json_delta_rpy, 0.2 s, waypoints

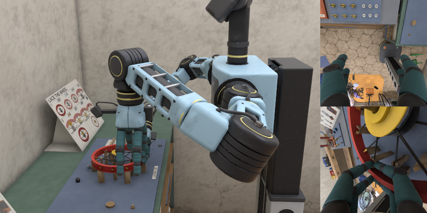R 393 -137 85, 9 72 -69, -12 -68 -72, 0, tips 19 -7 129, 19 7 130, -19 6 129, -19 -5 129. L 330 340 334, 0 0 -100, 0 -100 0, 112, tips 19 66 131, 19 -66 131, -19 -66 131, -19 66 131. Base. Camera 202 1058 683, 8 -95 -30, -100 -8 -2

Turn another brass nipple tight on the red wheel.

{"right": {"position": {"x": 0.8, "y": 1.1, "z": 1.0}, "rotation": {"roll": -4.8, "pitch": 4.0, "yaw": -1.7}, "thumb": {"thumb_x": -1.0, "thumb_y": 12.0, "thumb_z": -6.0}, "index": {"index_x": 0.0, "index_y": -22.0, "index_z": -13.0}, "middle": {"middle_x": 0.0, "middle_y": -19.0, "middle_z": -11.0}, "ring": {"ring_x": 0.0, "ring_y": 19.0, "ring_z": -12.0}}, "left": {"position": {"x": 0.5, "y": -0.1, "z": -0.3}}}
